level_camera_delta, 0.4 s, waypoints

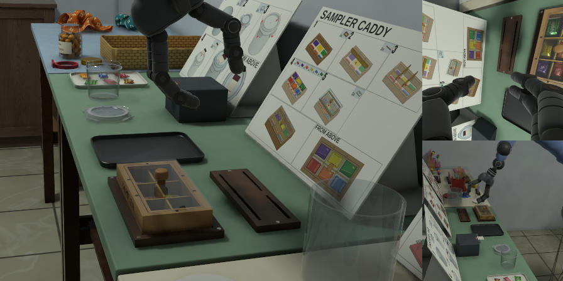R 11 214 922, 53 84 14, -78 55 -31, 70, tips 0 -47 177, 15 45 178, -15 46 178. Camera 390, 2 32 95, 100 -6 0

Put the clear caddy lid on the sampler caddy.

R516485531505500480501t500500500i500500500m500500500
